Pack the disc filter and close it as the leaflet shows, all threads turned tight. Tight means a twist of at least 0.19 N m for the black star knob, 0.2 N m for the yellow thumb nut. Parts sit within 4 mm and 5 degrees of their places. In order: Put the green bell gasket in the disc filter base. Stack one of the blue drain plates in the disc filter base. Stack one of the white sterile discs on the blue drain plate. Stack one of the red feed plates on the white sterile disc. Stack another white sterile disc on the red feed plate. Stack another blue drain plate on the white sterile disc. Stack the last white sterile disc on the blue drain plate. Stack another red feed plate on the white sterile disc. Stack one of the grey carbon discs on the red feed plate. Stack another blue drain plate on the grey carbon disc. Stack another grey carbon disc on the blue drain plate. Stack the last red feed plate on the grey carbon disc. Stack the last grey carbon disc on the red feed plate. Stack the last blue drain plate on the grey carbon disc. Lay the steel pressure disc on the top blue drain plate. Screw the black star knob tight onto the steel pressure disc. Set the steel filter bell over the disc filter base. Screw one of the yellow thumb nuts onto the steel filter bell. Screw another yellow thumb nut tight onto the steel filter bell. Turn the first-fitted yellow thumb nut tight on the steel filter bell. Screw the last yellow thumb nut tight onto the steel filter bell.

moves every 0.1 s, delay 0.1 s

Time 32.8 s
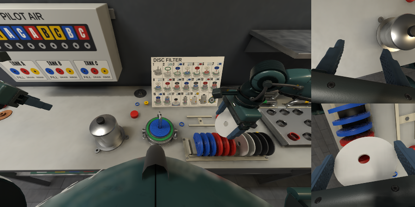C547 R562594315490600500498500600097e629535272 L401575322517591538591500459060e366546233 E500547

R445492514500500530500
R446494514500500530500
R445497514501500530500e494511512
R446500514501500530500e492515514
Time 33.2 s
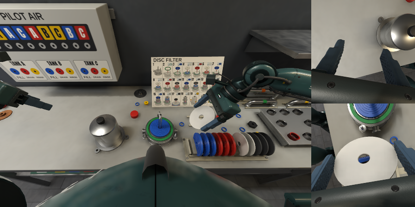C547 R538591320449586499498500600097e627538276 L401575322517591538591500459060e366546233 E500547

R447503514500500530500e490522516
R447506514500500530500e487529518
R450509513500500528500e484537517
R453510511501500526500
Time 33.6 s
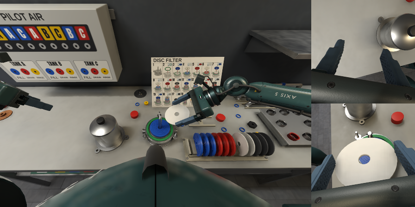C547 R515592326418557498498500600097e622546283 L401575322517591538591500459060e366546233 E500547

R465509508501501520500
R479506505500501512500
R490504503500500506500
R496502501500500502500
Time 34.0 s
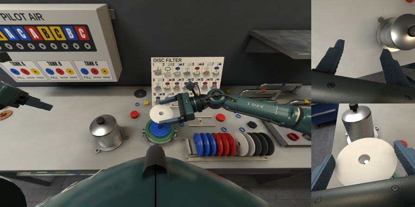C547 R503595329406535498498500600097e616561287 L401575322517591538591500459060e366546233 E500547

hold
hold
R501507500
R501515500
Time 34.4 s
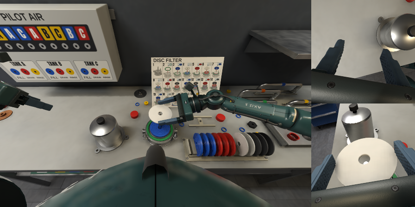C547 R502595329406534499498500600097e615563288 L401576322517591538591500459060e366546233 E500547

R501528500
R501540500
R500547499
R500546500
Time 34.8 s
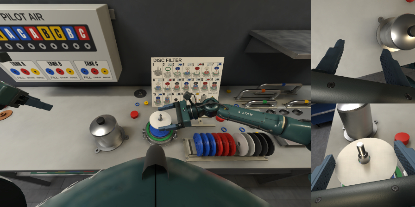C547 R502608329406534498498500600097e613569286 L401575322517591538591500459060e366546233 E500547

R500536500
R500524500500500500511
R500512500
hold
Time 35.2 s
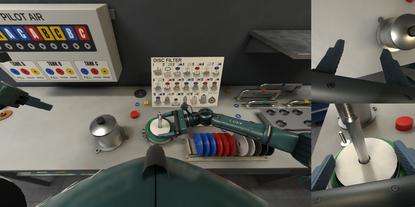C547 R502622329406534498498500600102e609578284 L401575322517591538591500459060e366546233 E500547

hold
hold
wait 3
R501499500
hold
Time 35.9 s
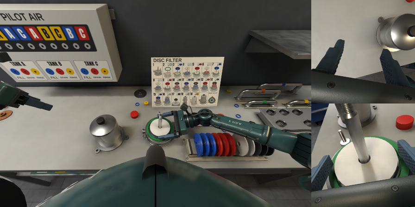C547 R502622329406534498498500600108e608578284 L401576322517591538591500459060e366546233 E500547

hold
hold
R508492500
R517484499500500498500
R528479498500500493500e523469496
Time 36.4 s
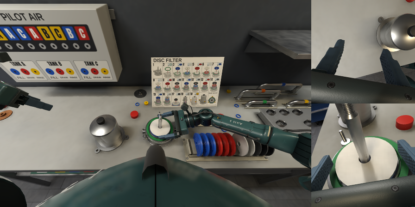C547 R504621329406534498498500600108e610577283 L401576322517591538591500459060e367546233 E500547

R535479494500500487500
R537484491500500479500
R537491487500500473500
R537495486500500470500
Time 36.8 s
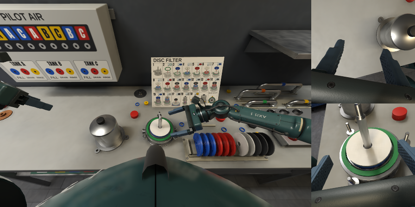C547 R517613327414551499498500600108e620561282 L401575322517591538591500459060e366546233 E500547

R538496486500500468500
R538496486500500468500
R539496486499501468500
R539497485499501468500
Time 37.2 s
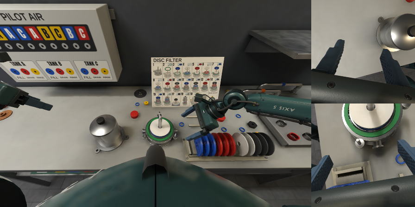C547 R533611321445583500498499600108e624546280 L401575322517591538591500459060e366546233 E500547

R539496486500500467500e495482510
R538496486500500467500e491484514
R538495486499500467500e490487516
R538496485499500469500e488491516
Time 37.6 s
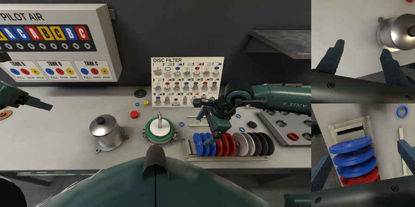C547 R550609315488599501499499600108e623539283 L401575322517591538591500459060e366546233 E500547

R536496486499500471500e487493516
R527497489499500477500e489494514 Le500498499
R517498493499499485500
R508499497499499493500
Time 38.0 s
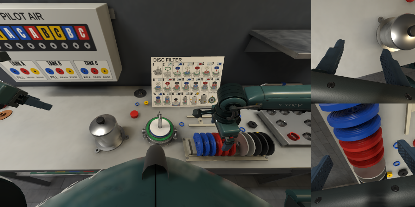C547 R565607310528596501499499600108e619535288 L401575322517591538591500459060e366546233 E500547

R503500499499500497500
R500500500
hold
hold
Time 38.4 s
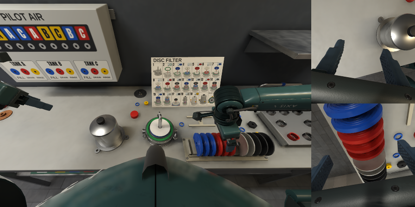C547 R567607309534594501499500600108e618535290 L401575322517591538591500459060e366546233 E500547

hold
R500507500
R500516500
R500528499
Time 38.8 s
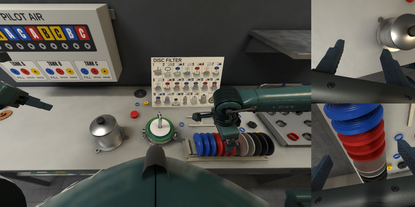C547 R567609309534594500499500600108e618535290 L401575322517591538591500459060e366546233 E500547

R500536499
R500538500
R500532500
R500522500
